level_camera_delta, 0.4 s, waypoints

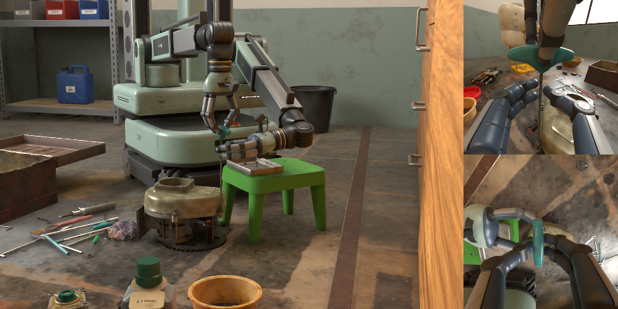R -31 246 1485, 0 100 0, -82 0 -57, 10, tips 0 -18 145, 12 10 146, -12 9 146. L -23 309 1489, -92 11 -39, -39 0 92, 7, tips 0 12 146, 12 -11 147, -12 -12 147. Camera 585, 0 21 98, 100 0 0

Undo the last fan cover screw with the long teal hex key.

R499499498500408500490t500521491i500484493m500485493 L500500500500500500501t500500500i500500500m500500500
